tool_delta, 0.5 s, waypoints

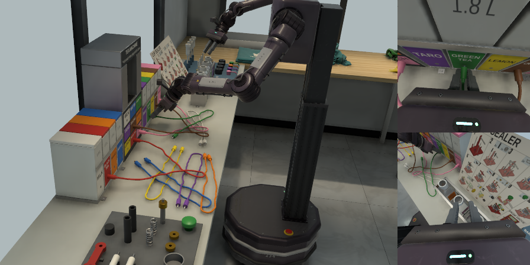R 77 604 2253, -50 74 -44, -67 0 74, 24. L -169 795 1805, -64 77 9, 16 1 99, 14. Base. Camera 1620, 2 44 90, 100 -5 0

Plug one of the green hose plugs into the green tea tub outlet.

R500502502500500500500 L517499512500504499486 B500500500
